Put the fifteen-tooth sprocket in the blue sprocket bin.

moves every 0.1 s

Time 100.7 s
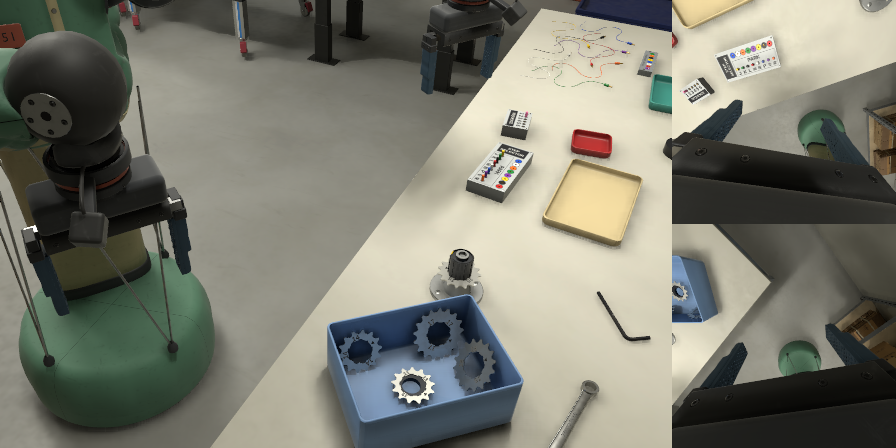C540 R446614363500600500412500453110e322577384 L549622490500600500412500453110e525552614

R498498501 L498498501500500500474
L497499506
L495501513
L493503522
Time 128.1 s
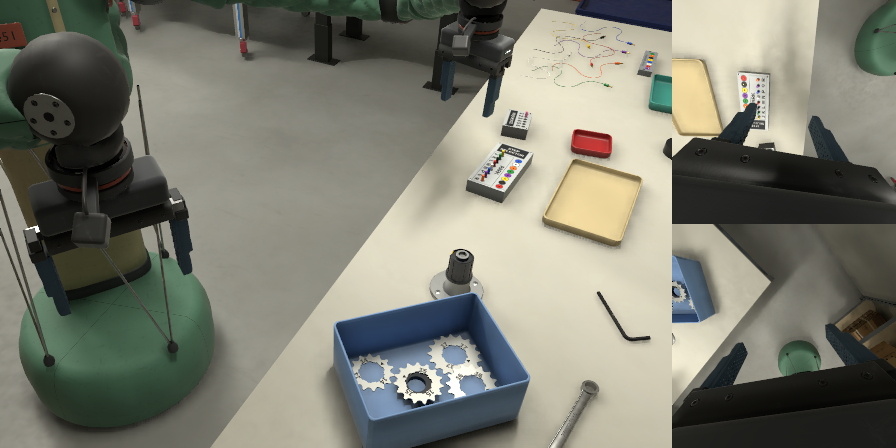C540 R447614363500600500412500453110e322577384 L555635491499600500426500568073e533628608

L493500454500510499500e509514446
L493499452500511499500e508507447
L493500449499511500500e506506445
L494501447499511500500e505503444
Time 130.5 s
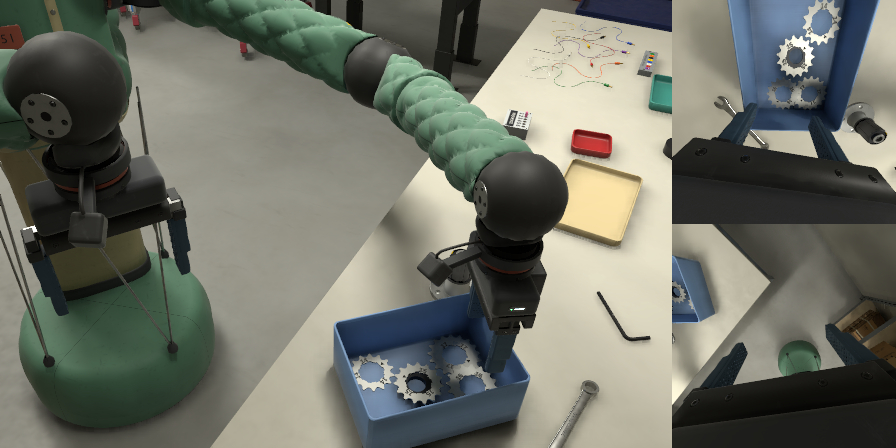C540 R446614364500600500412500453110e322577384 L544648375499600500492500600073e516618497

hold
hold
L498503499501500499500
L498509499502499499500
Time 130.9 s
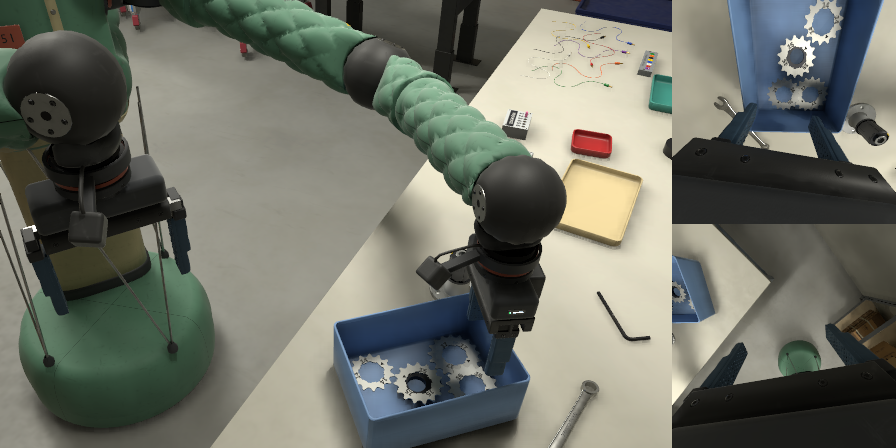C540 R446613364500600500412500453110e322577384 L543650375500600501492499600073e515618497

L497517499
R498499500 L498523500501499500500
L498527500
R498498501 L498529501
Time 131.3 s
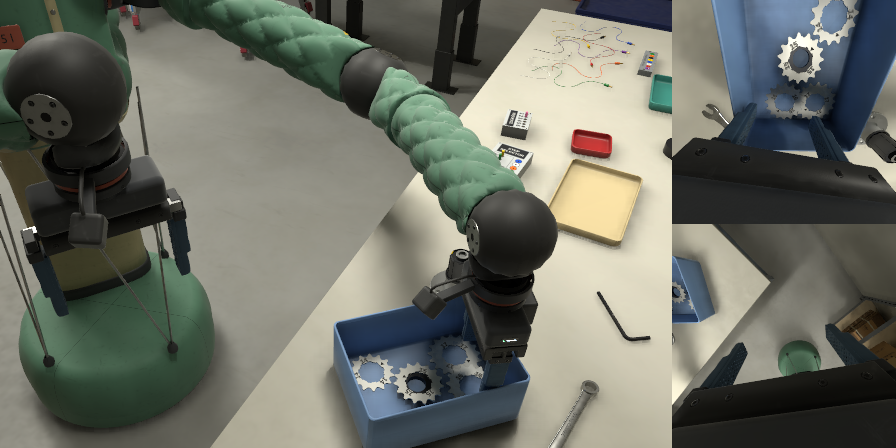C540 R446614363500600500412500453110e322577384 L543660374500600502491498600073e514622496

L498528501
L499525501
L498516501
L498509501
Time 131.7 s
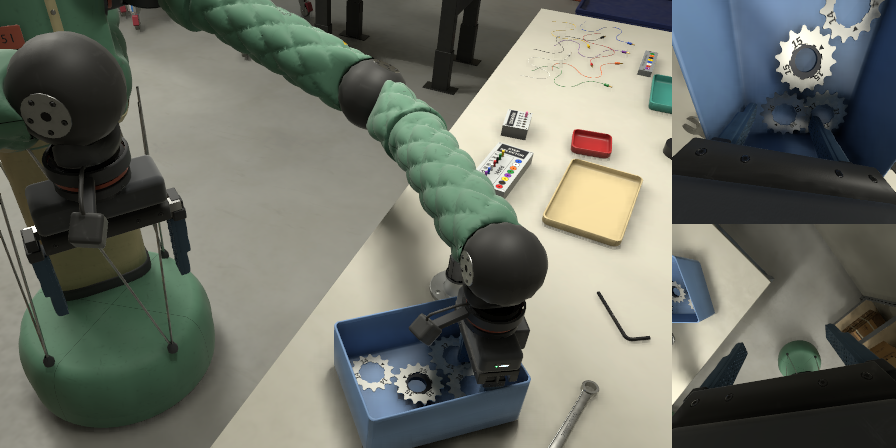C540 R446614363500600500412500453110e322577384 L543670374500600502491498600073e513628497

L498504501
L499503501
hold
hold
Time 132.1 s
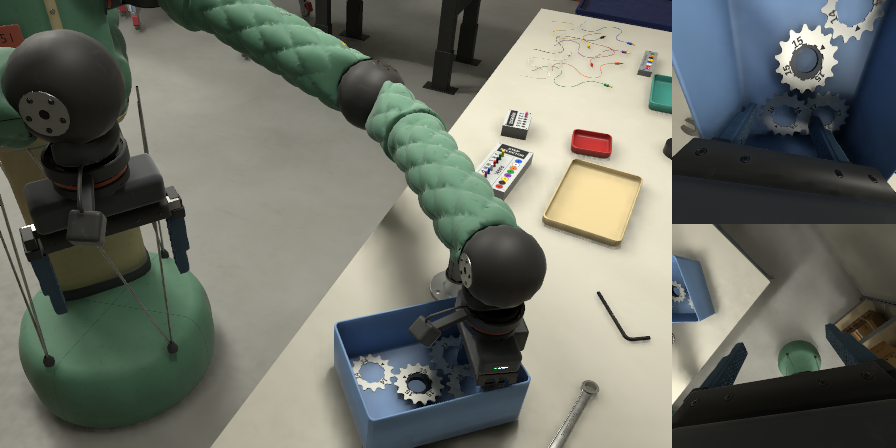C540 R446613364500600500412500453110e322577384 L543670374500600502491498600073e513628497

hold
L498502501501500500496
hold
hold
hold
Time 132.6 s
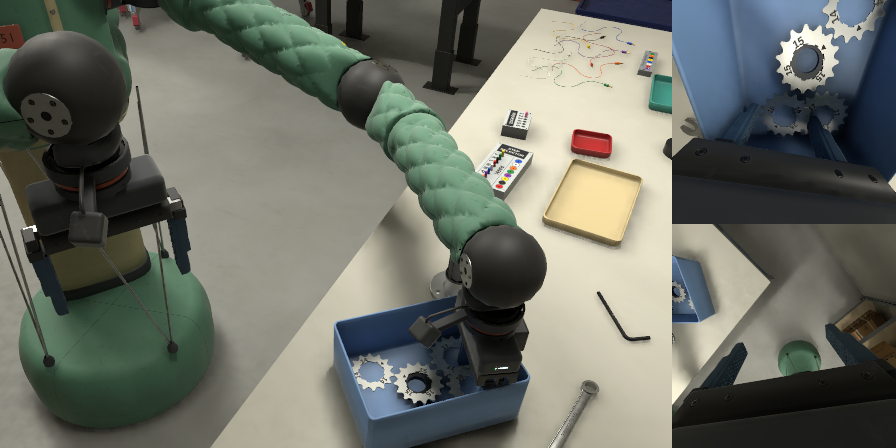C540 R446614364500600500412500453110e322577384 L543670374500600502491498600069e513628497

L499502501501500500496
hold
L498502501501500500496
hold
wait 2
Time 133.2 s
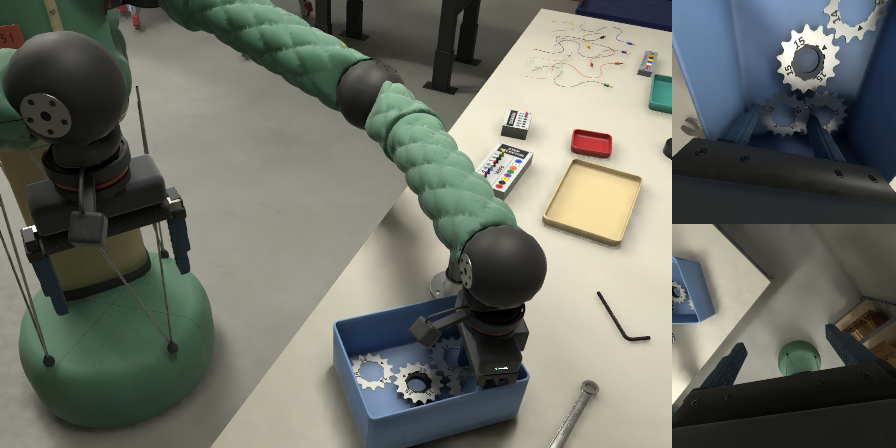C540 R446614364500600500412500453110e322577384 L543670374500600502491498600067e513628497

L498497501
L498491501
L497485501500500500500e495489488
L496479500e495488489
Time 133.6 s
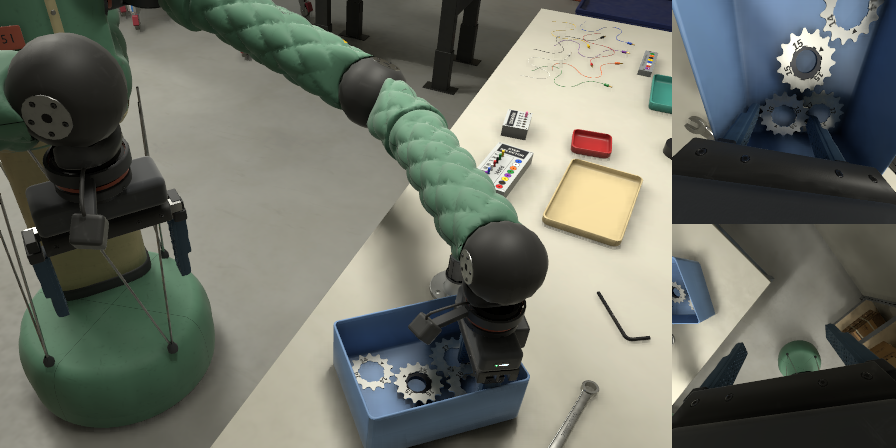C540 R446614363500600500412500453110e322577384 L543667374500600503491497600067e513627497

L497471501
L496465502499500500500
L497460502
L497460503499499500500
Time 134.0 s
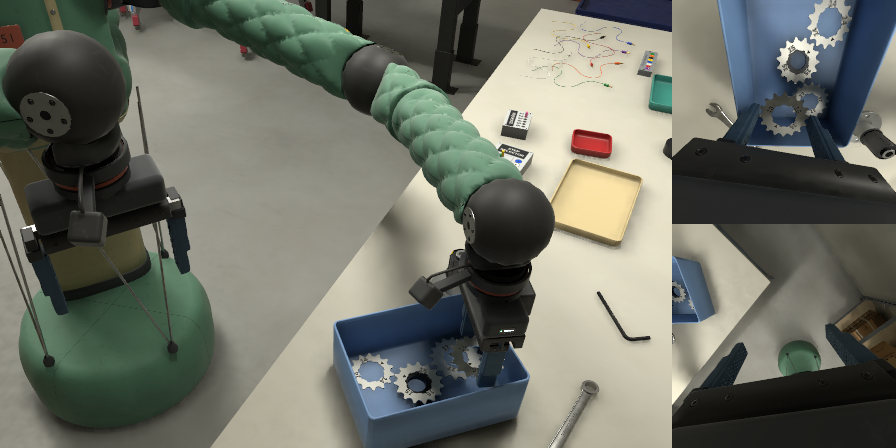C540 R446613364500600500412500453110e322577384 L542653375500600501491499600067e515621497

L497464506498494500500
L498472512499488500500
L499484515500483500500
L500493517500481500500
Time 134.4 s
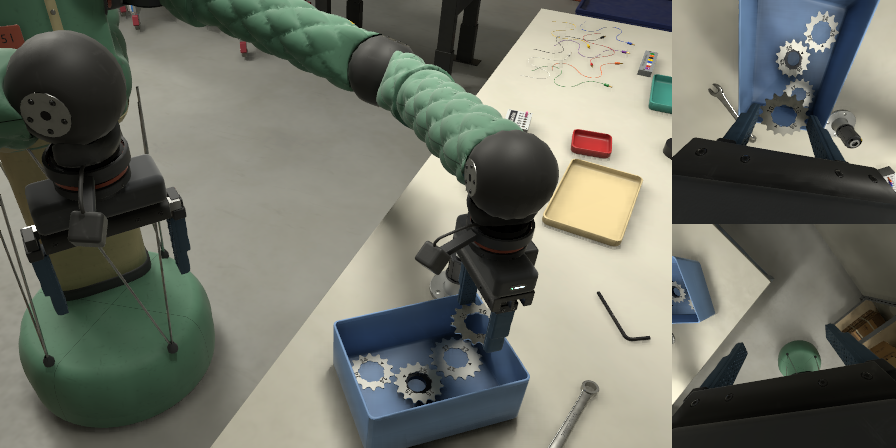C540 R446613364500600500412500453110e322577384 L542644379501600500472500596067e518619500

L500498518500479500500
L500499518500480500500
L500499518500480500500e503506507
L500498518500480500500
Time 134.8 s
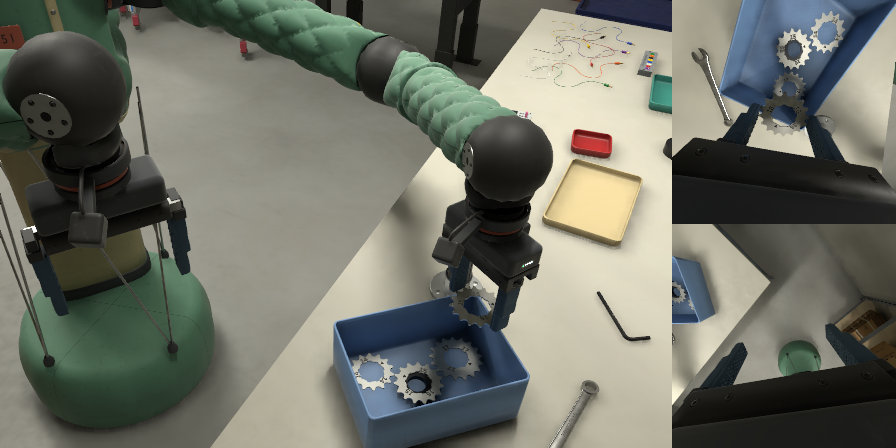C540 R446614363500600500412500453110e322577384 L543644387501600500446501584067e521622507

L499498518500480500500e503504506
L500498518500479500500e506496510
L500498518500480500500e506495509
L500497518500480501500e504500508
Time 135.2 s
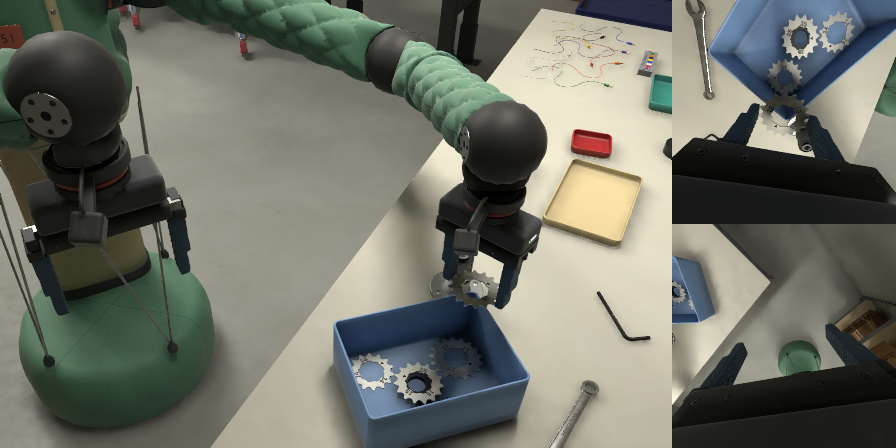C540 R446613364500600500412500453110e322577384 L543644394501600500424501565067e525621515

L499499518500480501500e505497509
L500499518500480500500e506494510
L501498518500480500500
L500498518500480500500
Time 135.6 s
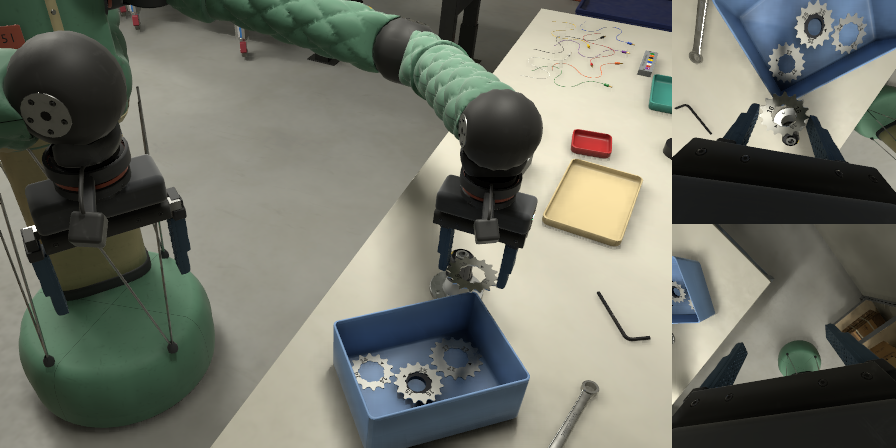C540 R446614364500600500412500453110e322577384 L544645401501600500409500540067e529620523

L500498518500479500500
L500498518500479500500e504498509
L500499518500480500500e505493510
L501498519500480500500e505494512
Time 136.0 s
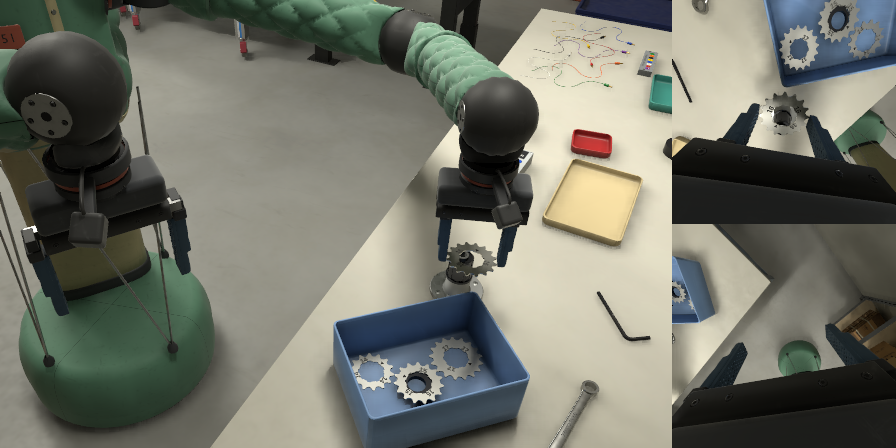C540 R446613363500600500412500453110e322577384 L545645408501600500401501512067e532619530

L499503520500480501500
L499505521500480501500
L499508520500482500500
L499509517500485500500
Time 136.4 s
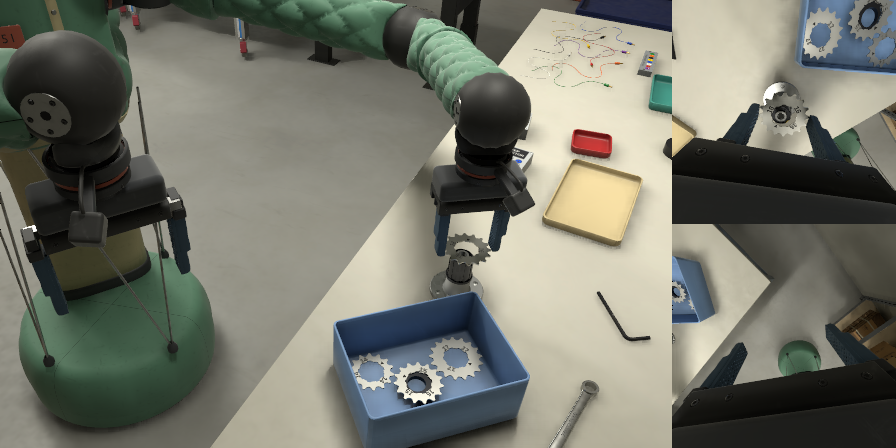C540 R446613364500600500412500453110e322577384 L545648416500600500401500485067e534621539

L499507513501490500500
L499504509501493500500
hold
hold
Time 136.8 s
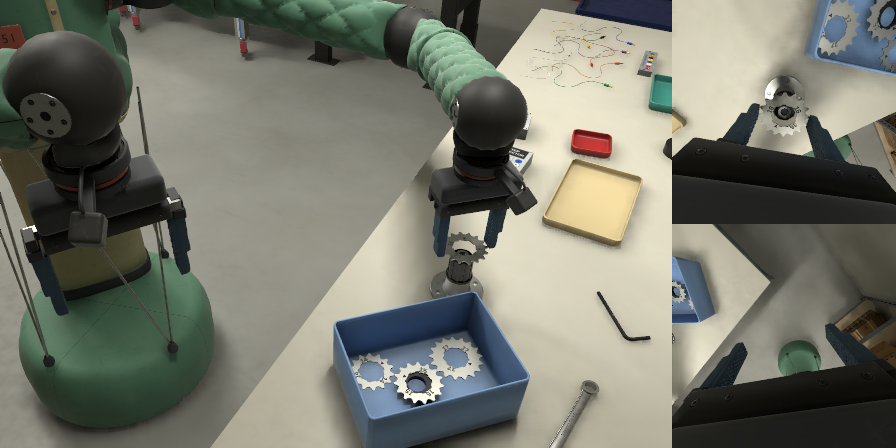C540 R446614363500600500412500453110e322577384 L545650419500600501403500476067e535623542

hold
L498501502
L498505503
L498507503
L498506502
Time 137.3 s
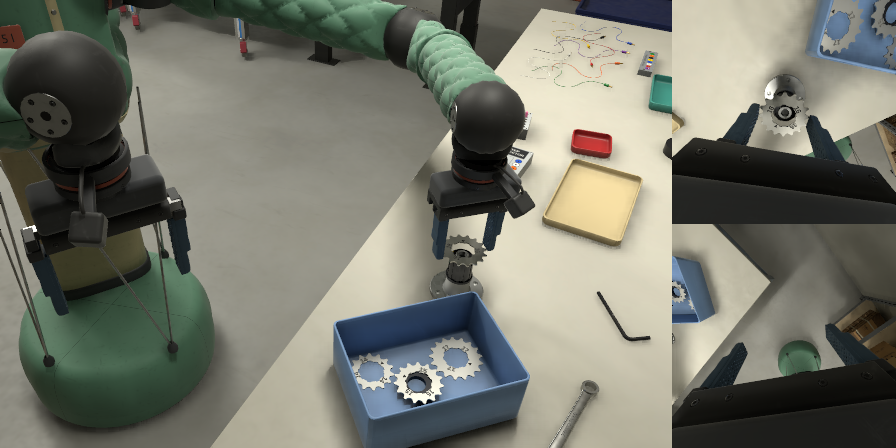C540 R446614364500600500412500453110e322577384 L545652420500600501403500476067e535624543

L498504501499500500500
L499501500
L499500500
hold
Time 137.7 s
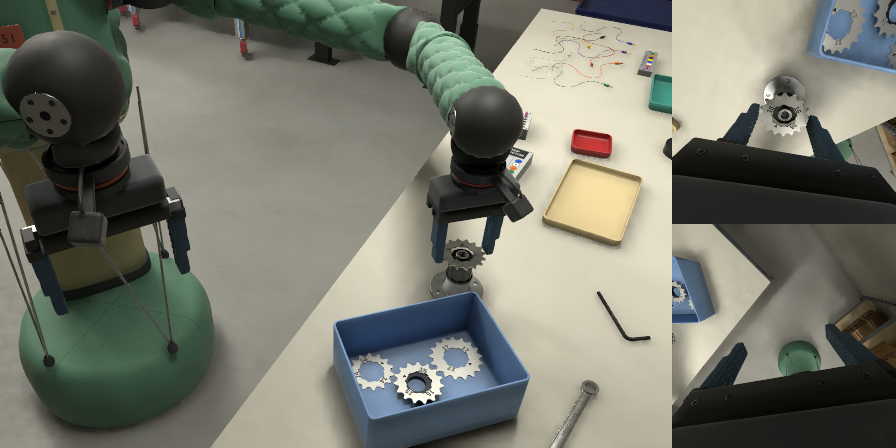C540 R446613364500600500412500453110e322577384 L545654420500600500403500476067e535624544

hold
hold
L499500500
L499499499
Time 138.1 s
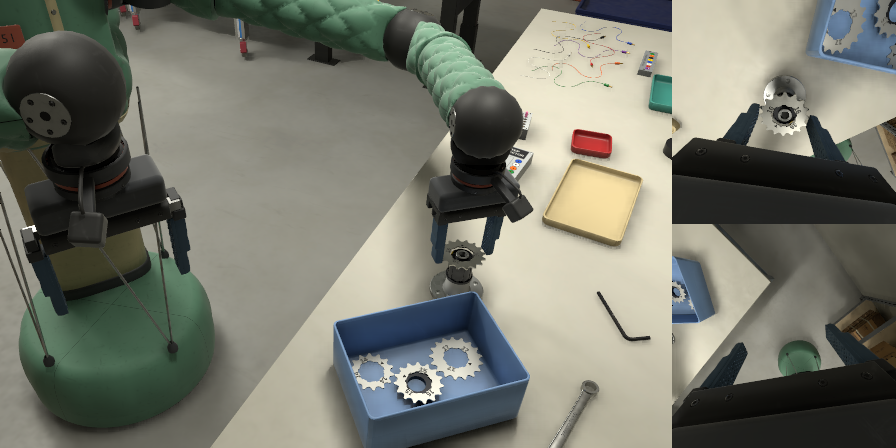C540 R446614363500600500412500453110e322577384 L545654420500600500403500476067e535624544

L499499498
hold
L498500500
hold
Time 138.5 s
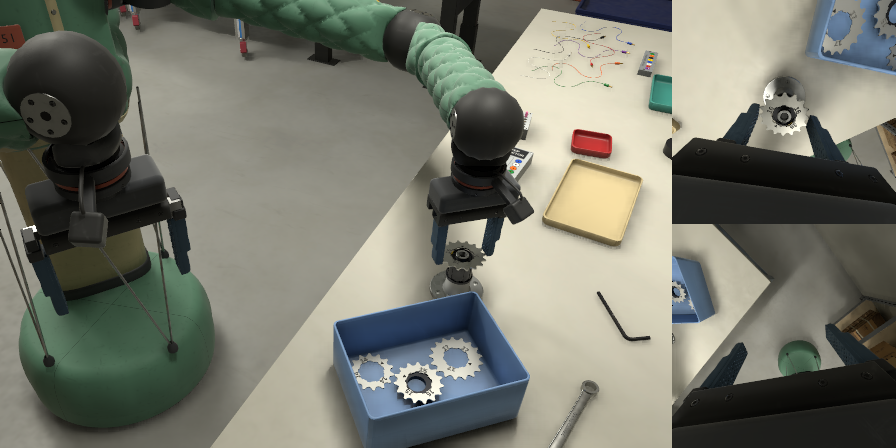C540 R446614364500600500412500453110e322577384 L545654419500600501403500476067e535624543

hold
L499499499
L499500499500500500514
hold
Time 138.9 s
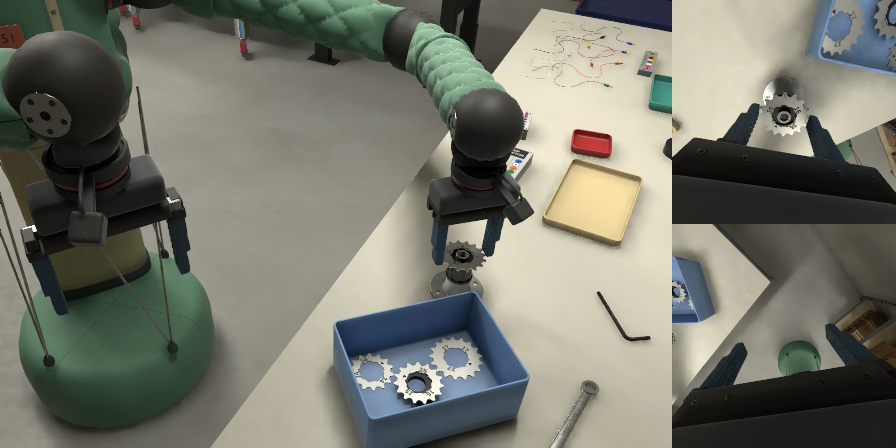C540 R446614363500600500412500453110e322577384 L545654419500600501403500476067e535624543

L498499499
hold
hold
L499497501497500499500
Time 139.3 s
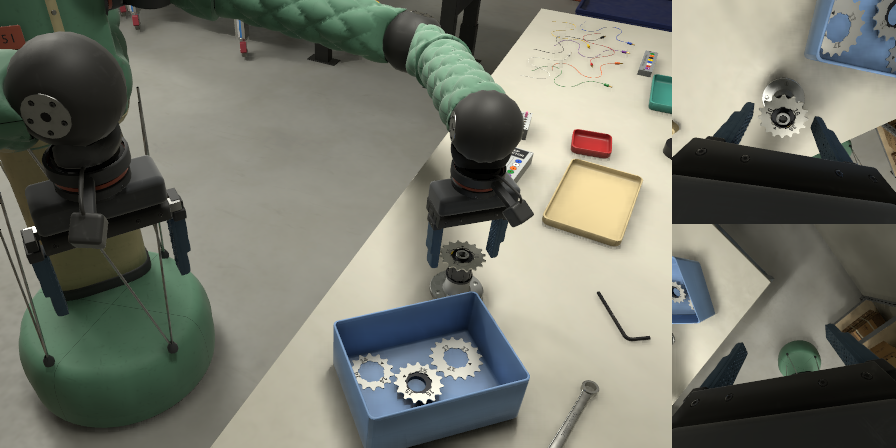C540 R446614363500600500412500453110e322577384 L545655419500600500403500476081e535625543

L499498501493500498500
L499499500489500497500
L499499500486500497500
L499499499484500496500
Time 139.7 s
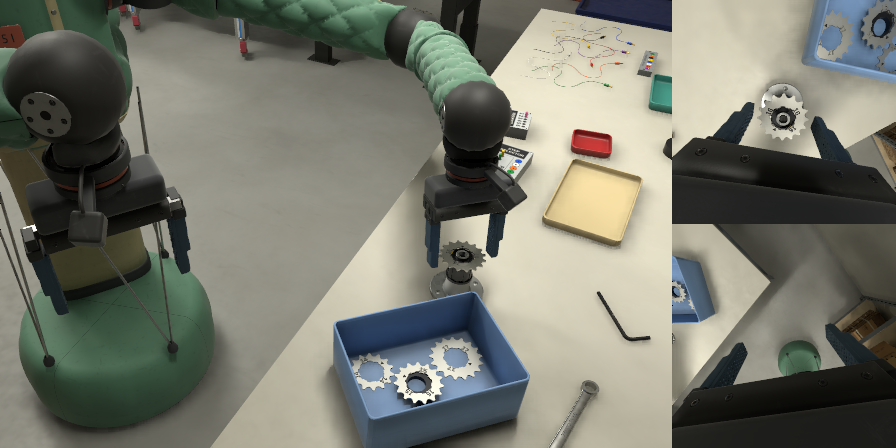C540 R446613364500600500412500453110e322577384 L545655419504599484403500476081e536626550

R499499500 L500499499482500496500
L499500498481500496500e501509526
L499499499481500496500
L499498499481500495500
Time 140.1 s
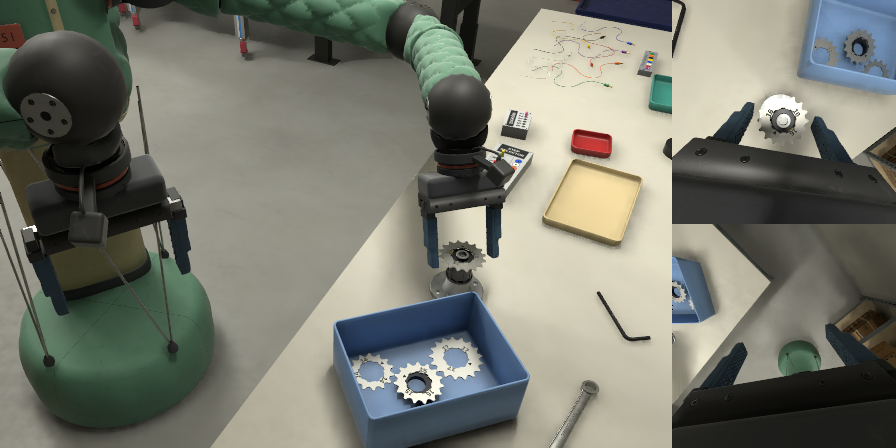C540 R446613363500600500412500453110e322577384 L545655418510591459403500476081e537629563

L499498499481500495500
L499498499481500495500
L500499500481500496500
L499499500481500496500
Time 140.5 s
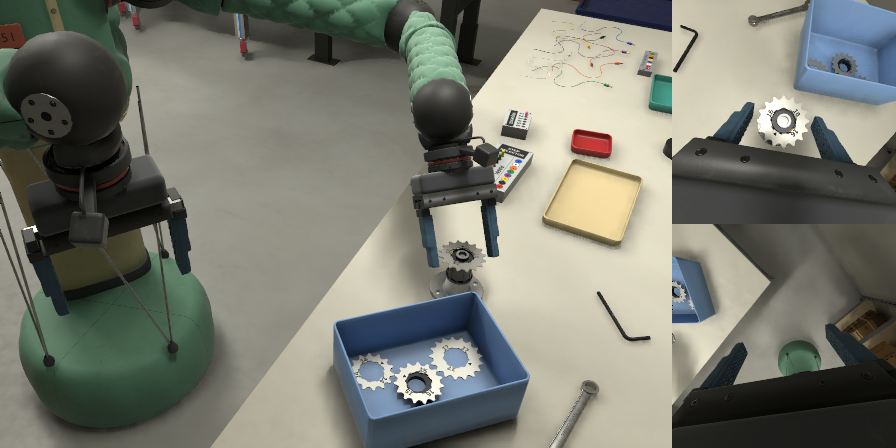C540 R446614363500600500412500453110e322577384 L545655417516576437403500476081e537631576

L499498499482500496500
L498497499484500496500
L498498500486501496500
L499498500489501497500
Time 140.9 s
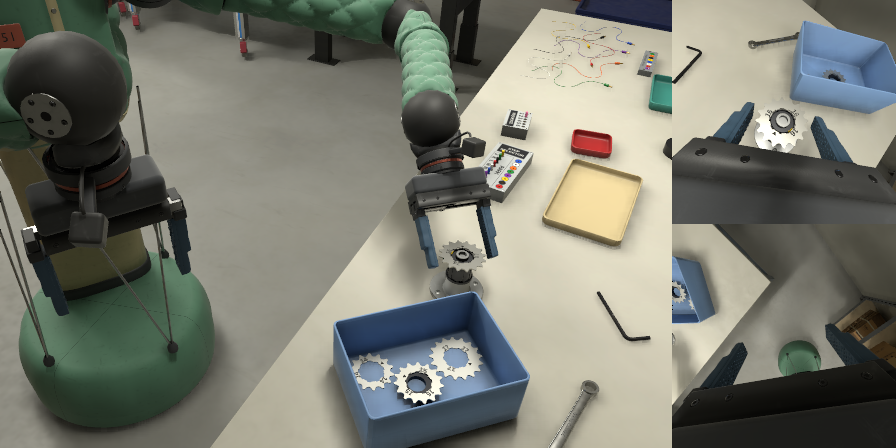C540 R446614363500600500412500453110e322577384 L545655417519560422403500476081e535634585

L500498501492500498500
L498498500
hold
hold
hold
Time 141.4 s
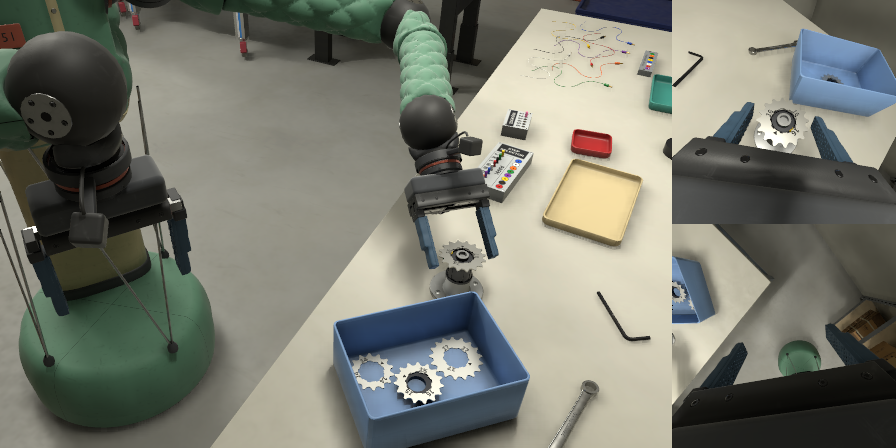C540 R446614363500600500412500453110e322577384 L545655417520556419403500476081e535634588

L499496501502500500500e501500492
L499494503505500501500e502496489
L498490505510500502500
L497486506514500503500
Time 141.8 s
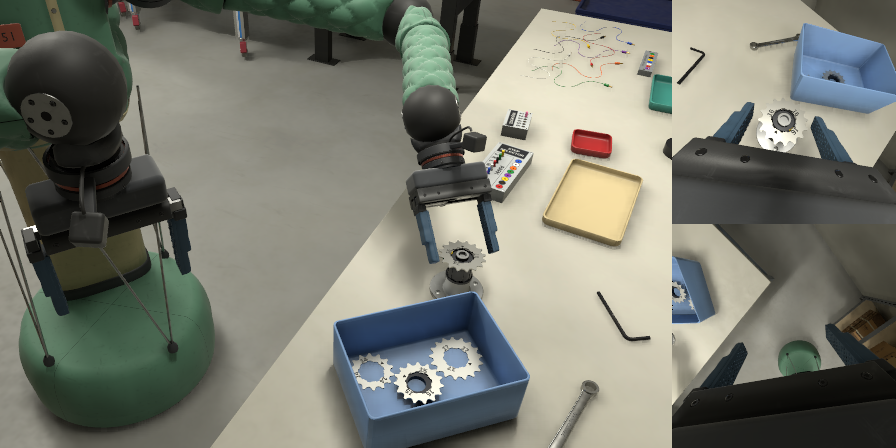C540 R446614363500600500412500453110e322577384 L545653418518564425403500476081e536632586

L497484507517500504500
L497484506518501505496
L498485501518505504500
L498488495515510503500
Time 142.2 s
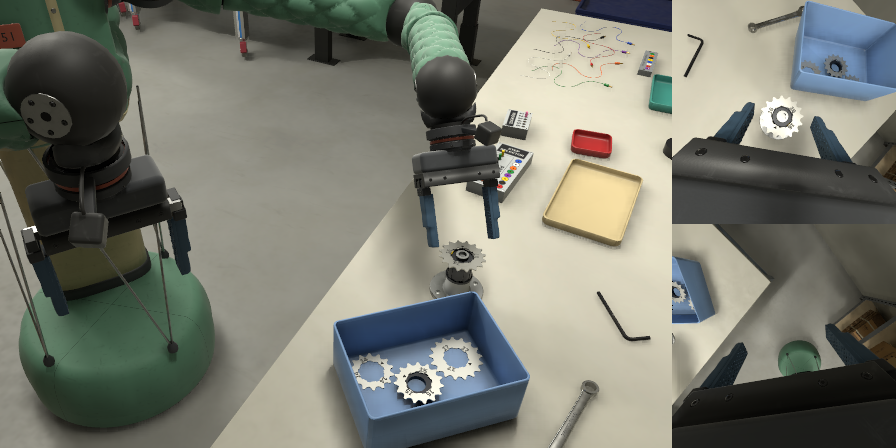C540 R446614363500600500412500453110e322577384 L545647419511581442402500481077e537628577

L498491489512515502500
L498494485510517501496
L498495483509519500500
L499495483509518499496
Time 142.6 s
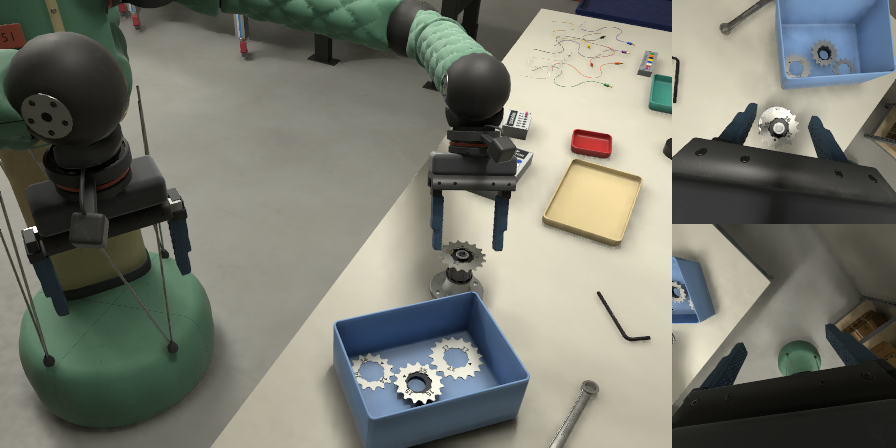C540 R446614363500600500412500453110e322577384 L545646413497588453400500506069e537627564

L499495484509518498500
L499495484509518498496
L499495484508519498500
L498495484508518497496
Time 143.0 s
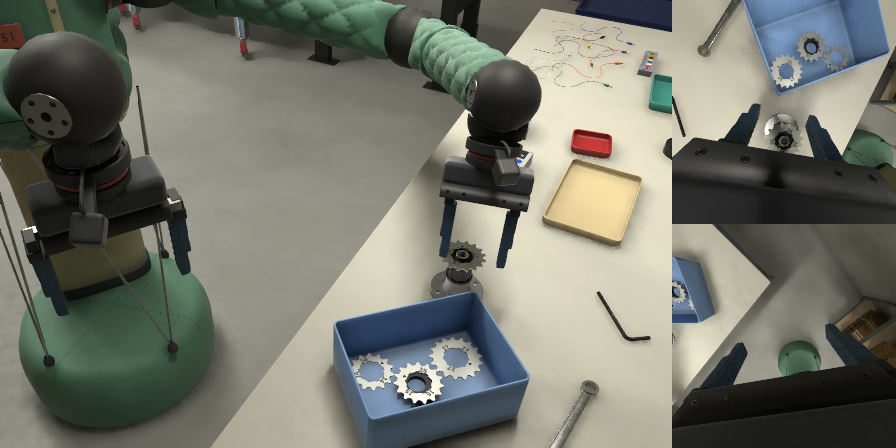C540 R446614363500600500412500453110e322577384 L545645406488593466405500532061e536625549

L499496484508518496500
L499495483508518496496e490490455
L499495483508518496500e489488456
L498495483507518495496e488488456
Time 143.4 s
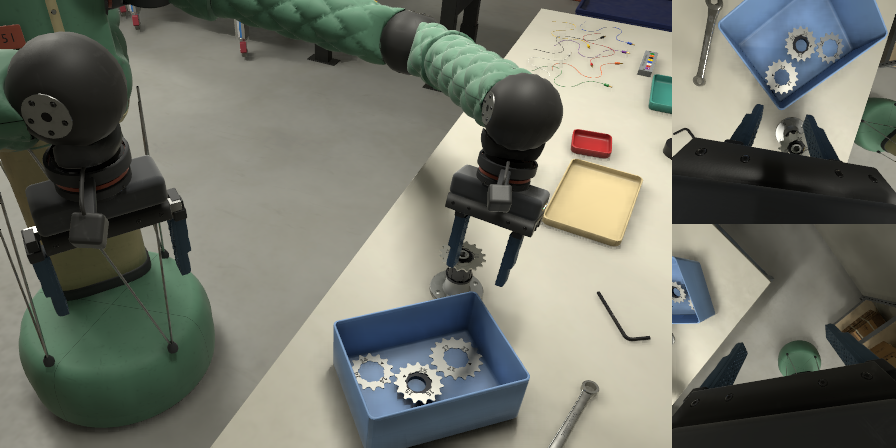C540 R446614363500600500412500453110e322577384 L545644399486597481417499555053e533621533

L498497483506518495500
L497499482506519494496
L497501481505519494500
L496503480505518494496
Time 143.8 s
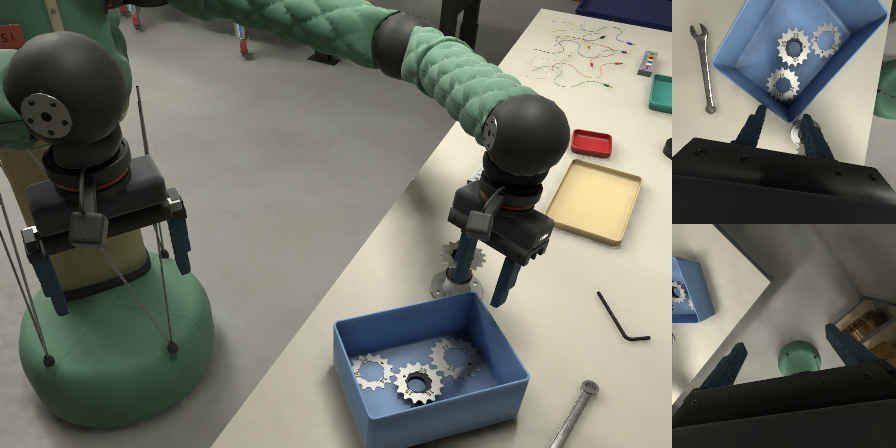C540 R446614363500600500412500453110e322577384 L544644391490599492435500576045e528617520

L496504480504518494500
L495505480504519494496
L495505482503517494500
L495504485502514495496
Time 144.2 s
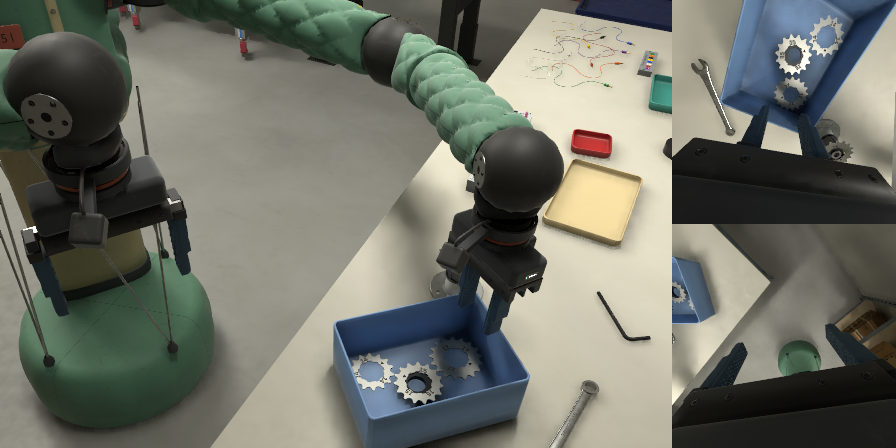C540 R446614363500600500412500453110e322577384 L543647383497600499455500590037e523614509

L497502490501510496500
L498502493501506497496
L498500497500503498500
L498498499500501499496
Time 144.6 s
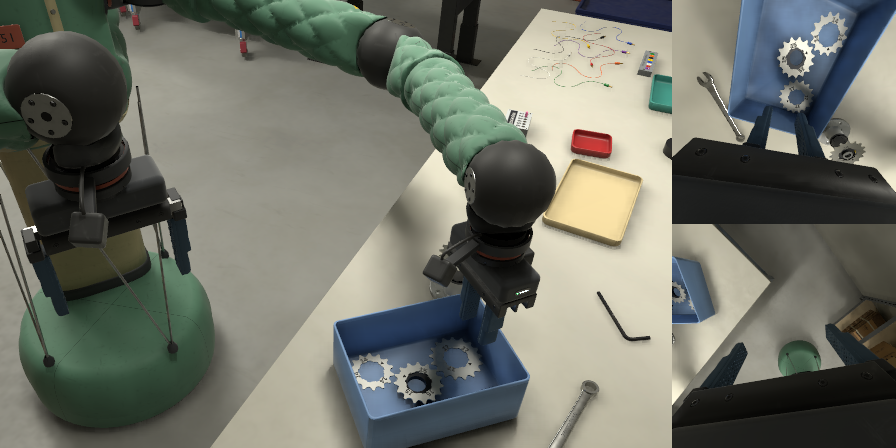C540 R446614363500600500412500453110e322577384 L542648380500600500463500593029e521613505

hold
hold
L498504501
L498510501
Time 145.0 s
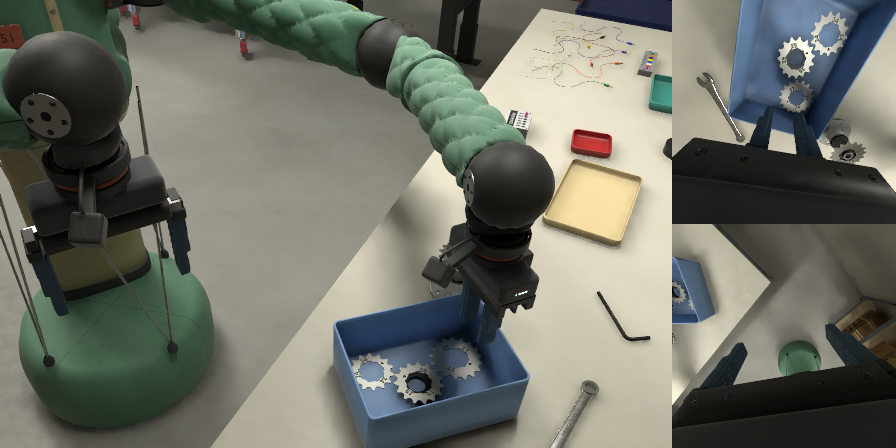C540 R446614363500600500412500453110e322577384 L542650380500600500463500593029e521613505

L498517501500501500500
L498521501e494509493
L498527501
L499529501
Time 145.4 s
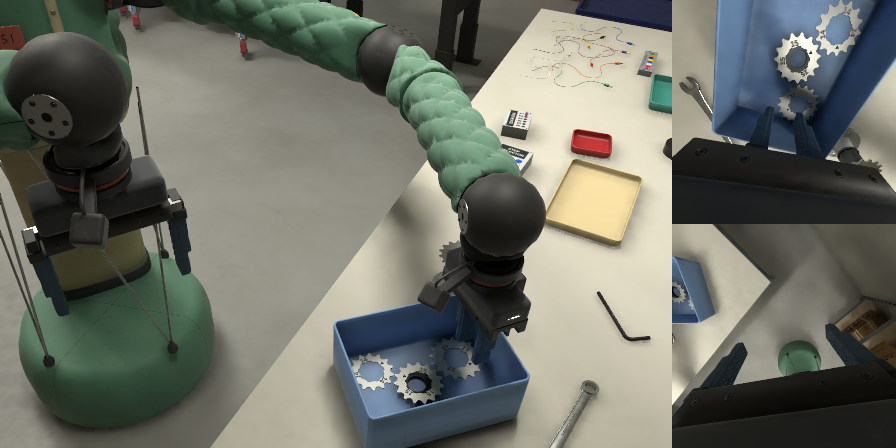C540 R446614363500600500412500453110e322577384 L542660380500600500464500593029e521617506

L498527500
L498524501
L499516500499500500500
L499510501
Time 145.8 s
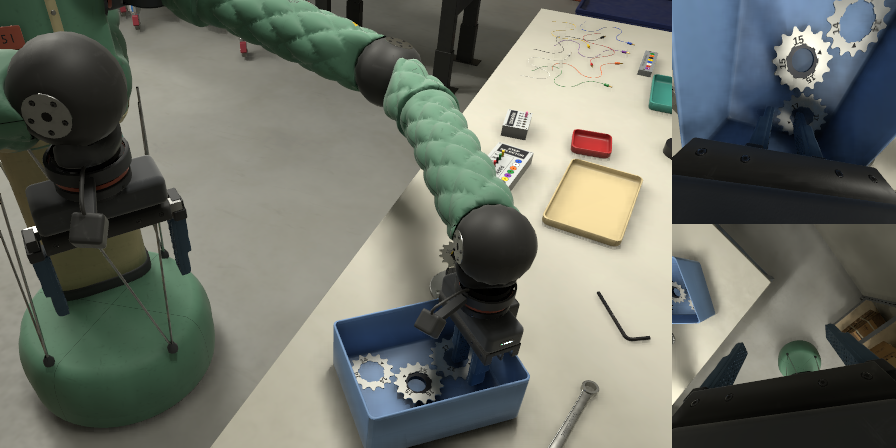C540 R446614363500600500412500453110e322577384 L542669380500600500464500593029e521622506

L499505501
L498502501
hold
L498500500500500500496
hold
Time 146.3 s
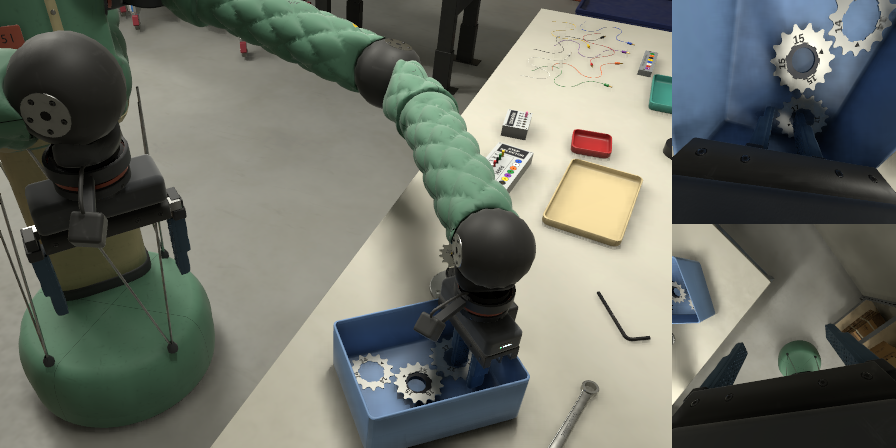C540 R446614363500600500412500453110e322577384 L542671380500600500464500593029e520623506

hold
L499500501500500500496
hold
L499500501500500500496
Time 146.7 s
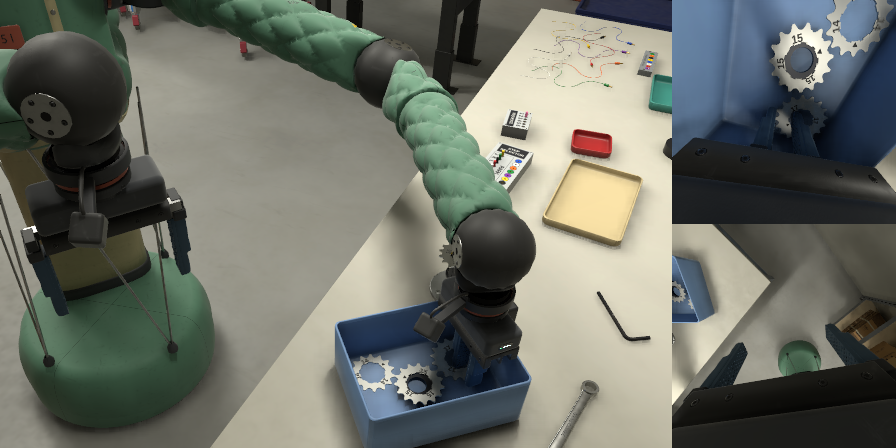C540 R446614363500600500412500453110e322577384 L542671380500600500464500593023e520623506

hold
L499500500500500500496
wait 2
L498495500
L498489500
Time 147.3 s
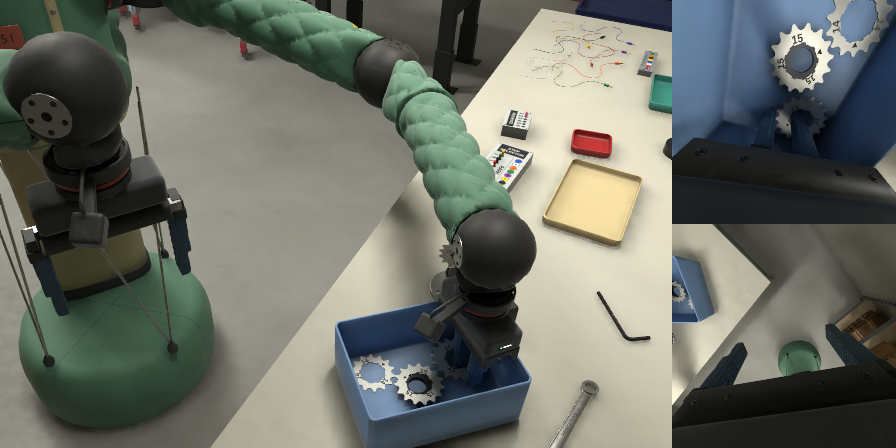C540 R446614363500600500412500453110e322577384 L542670380500600500464500593022e520623506

L497480500
L497473500
L496465500500500500506
L497460500e494482486
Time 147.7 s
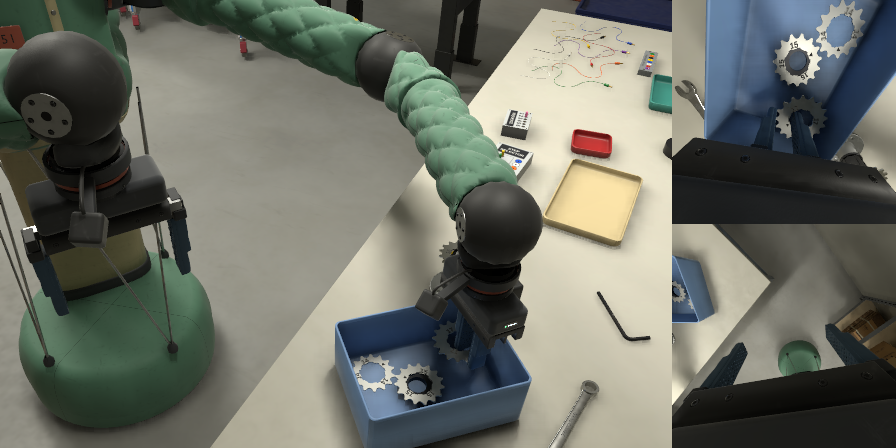C540 R446614363500600500412500453110e322577384 L541659380500600500464500593022e521619506

L500456502
L506457506
L520469516
L535485526
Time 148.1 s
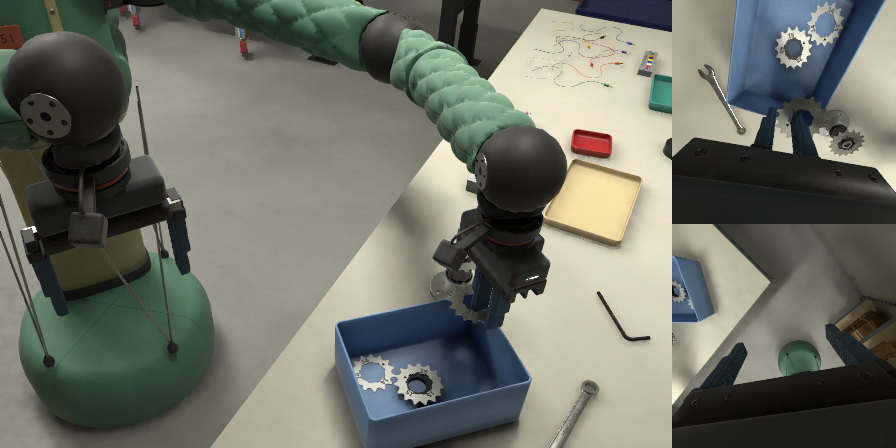C540 R446614363500600500412500453110e322577384 L547645384500600500464500593022e522611507

L543495532
R499498501 L545498534e507497514
L543501533
L541506531
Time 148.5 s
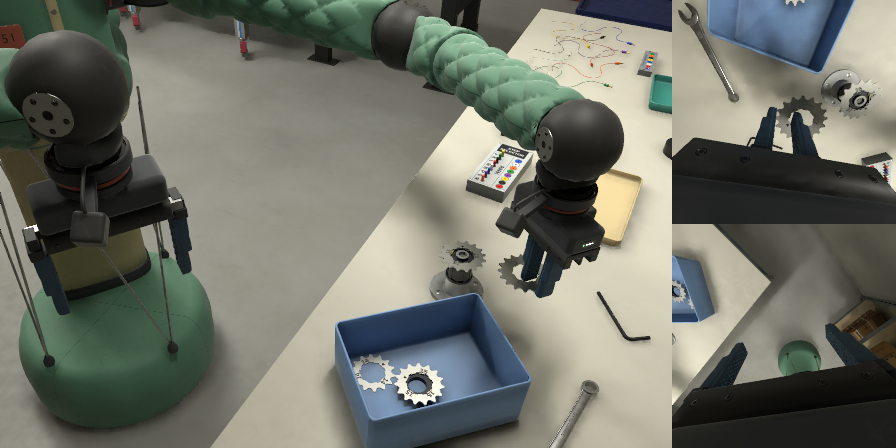C540 R446613364500600500412500453110e322577384 L566646397499600500464500593022e528610517

L533518525
R498499500 L524530518
L511537509
R498499500 L504539505
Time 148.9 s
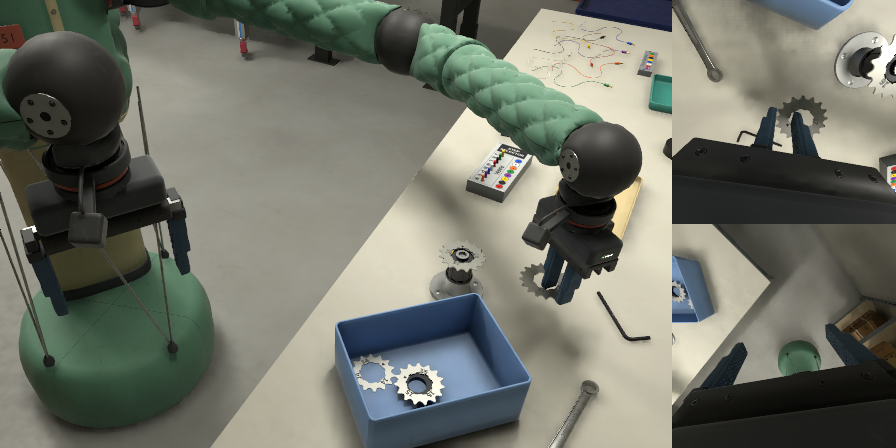C540 R446614363500600500412500453110e322577384 L575659403499600500464500593022e529615522

L499533501e493515491
L499524501
L498517501
L498513501
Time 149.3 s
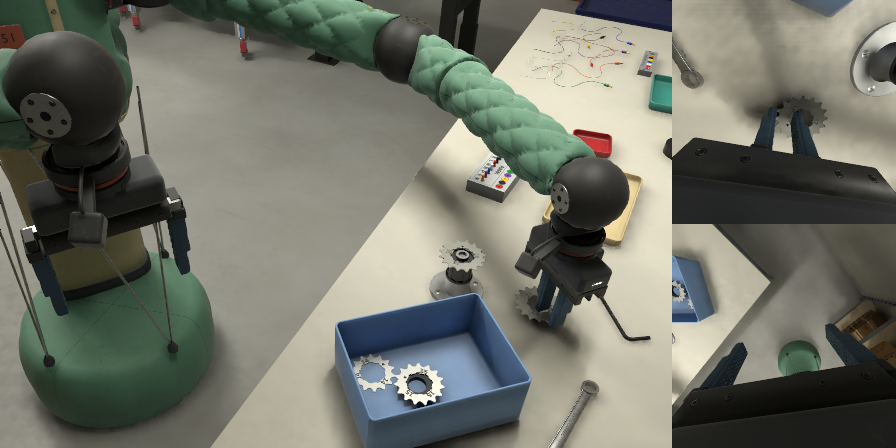C540 R446614363500600500412500453110e321577384 L575670404500600500464500593022e529620523

R499499501 L498507500
L499503500
hold
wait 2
L498498501500500500510
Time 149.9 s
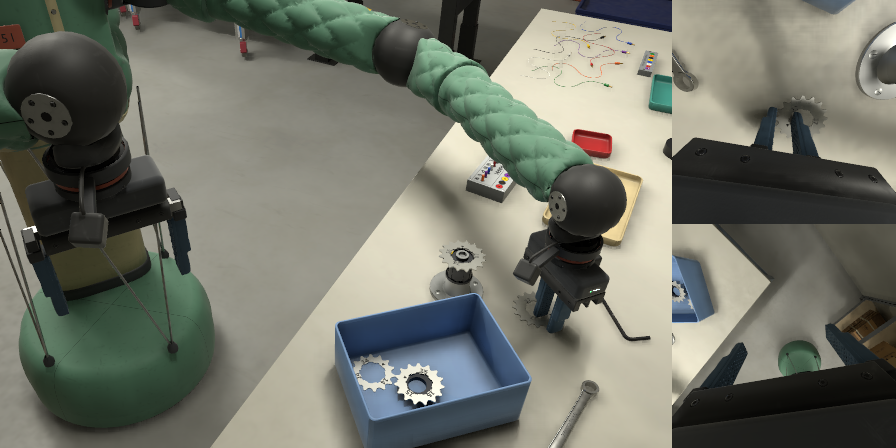C540 R446614363500600500412500453110e322577384 L575672404500600500464500593022e529621523

L498498501500500500507
hold
hold
L499494501
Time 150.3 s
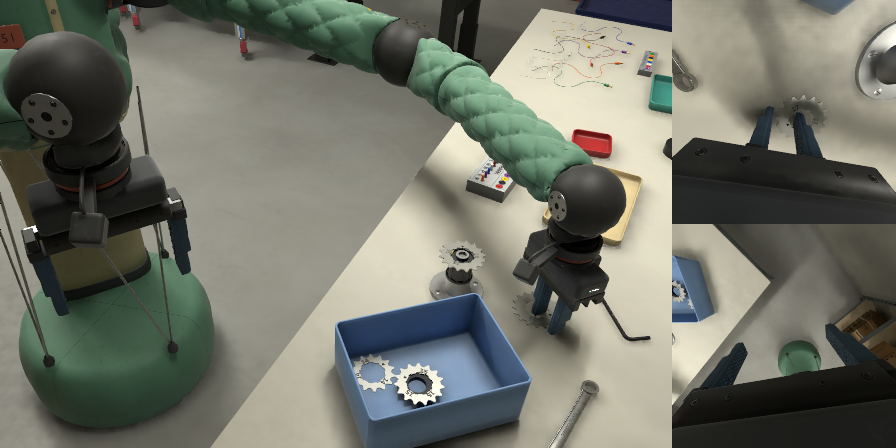C540 R446614363500600500412500453110e322577384 L575671404500600500464500593029e529621523

L499487501
L499477501
L498466500
L495457499500500500496
